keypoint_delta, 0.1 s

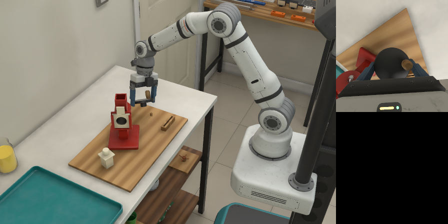R -103 1018 1366, -7 95 -30, 77 25 59, 94. Camera 1112, 0 62 79, 100 0 0

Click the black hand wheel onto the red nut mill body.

R484499515509484480504489451
